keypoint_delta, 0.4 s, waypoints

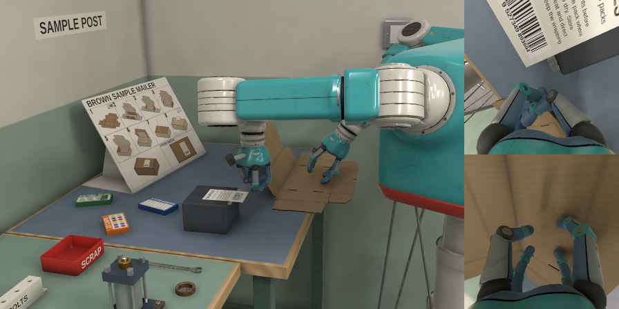R 230 521 1468, -54 83 14, 38 39 -84, 52, tips 0 -26 123, 39 0 126, 0 40 126, -26 0 123. L 38 499 1255, 0 100 -7, -100 -1 -9, 0, tips 0 -25 78, -13 0 93, 0 1 108, -98 0 106. Base. Camera 554, -1 30 95, 100 4 0

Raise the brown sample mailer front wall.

R438484511555545491570519479t500499500i502500499m500496499r499500500 L543504459502500524502499517t500501507i496500490m500511487r500500500 B499500499
